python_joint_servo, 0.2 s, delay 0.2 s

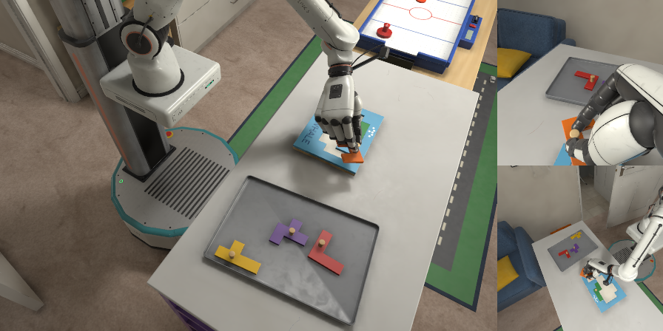R joints -26 34 100 -84 69 145, 717 92 109, 51 -7 -86, 6 -99 11, 1, tips 21 50 177, 23 81 179, 9 64 89, -14 61 80, -31 59 73. Torso joints 463. Base. Camera 785 -582 856, -31 49 -82, 85 53 0
arm.servo_j([-0.446, 0.592, 1.746, -1.473, 1.210, 2.530])
arm.gripper.move(0.001)
arm.move_thumb(0.021, 0.050, 0.177)
arm.move_index(0.023, 0.081, 0.179)
arm.move_middle(0.009, 0.064, 0.089)
arm.move_ring(-0.014, 0.061, 0.080)
arm.move_little(-0.031, 0.059, 0.073)
torso.move(0.463)
base.move(0.000, 0.000, 0.000)

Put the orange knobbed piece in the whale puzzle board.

arm.servo_j([-0.642, 0.810, 1.397, -1.414, 1.701, 2.526])
arm.gripper.move(0.000)
arm.move_thumb(0.022, 0.058, 0.175)
arm.move_index(0.024, 0.073, 0.177)
arm.move_ring(-0.014, 0.060, 0.080)
